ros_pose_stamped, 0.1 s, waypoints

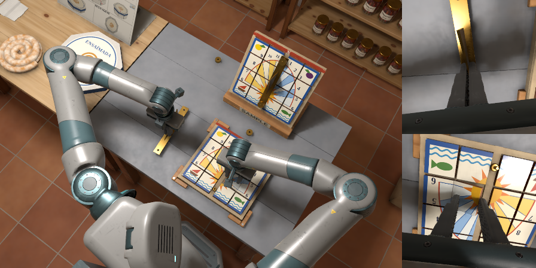R 432 5 62, 0 -1 -100, -15 99 -1, 36. L 415 309 41, 0 -1 -100, 19 -98 1, 2. Base. Camera 59 -145 1407, 29 24 -93, 65 -76 1
right_pose: {position: {x: 0.4323, y: 0.0051, z: 0.0622}, orientation: {x: -0.073, y: 0.997, z: -0.005, w: 0.001}}
right_gripper: {position: 0.0363}
left_pose: {position: {x: 0.4154, y: 0.3086, z: 0.0413}, orientation: {x: 0.996, y: 0.093, z: -0.002, w: 0.005}}
left_gripper: {position: 0.0025}
base: {forward: 0.0000, left: 0.0000, turn_left: 0.000}

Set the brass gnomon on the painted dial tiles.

right_pose: {position: {x: 0.4656, y: -0.0300, z: 0.1059}, orientation: {x: -0.316, y: 0.949, z: 0.000, w: 0.000}}
right_gripper: {position: 0.0351}
left_pose: {position: {x: 0.4216, y: 0.2435, z: 0.0864}, orientation: {x: 0.995, y: 0.096, z: 0.000, w: 0.000}}
left_gripper: {position: 0.0000}
base: {forward: 0.0000, left: -0.0005, turn_left: -0.001}
